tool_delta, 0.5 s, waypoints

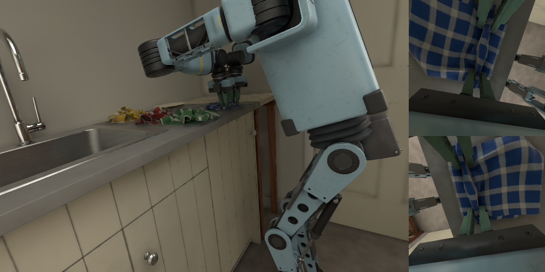R 136 136 1052, -11 98 -15, -82 -1 57, 13. L 79 137 964, 10 98 14, 82 0 -57, 13. Base. Camera 1064, -3 26 96, 99 12 0

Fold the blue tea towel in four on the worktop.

R501487502500499500534 L499513504500500500521 B501500500
